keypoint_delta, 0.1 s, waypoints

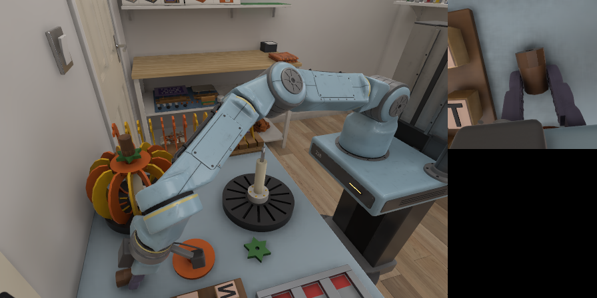R -161 444 227, -42 90 -14, -33 0 94, 26. Camera 1311, 0 56 83, 100 -1 0

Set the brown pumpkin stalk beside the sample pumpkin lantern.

R500470500497500508503500492
